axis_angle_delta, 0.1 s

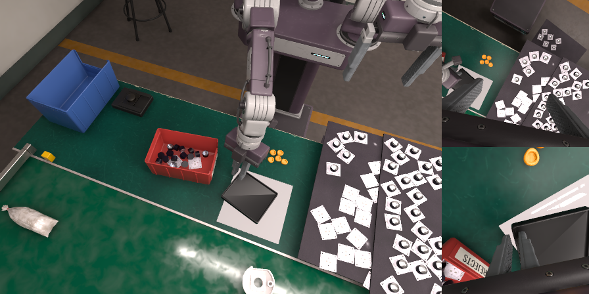R 614 -34 26, 22 -4 -98, 29 96 3, 14. L 456 191 362, 0 0 -100, -26 97 0, 110. Camera 951 31 766, -47 -17 -87, -36 93 1

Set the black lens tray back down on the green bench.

right position: 0.0 -0.1 0.4; rotation: 0.58 -0.81 -0.06 0.1
left position: 0.0 0.0 0.0
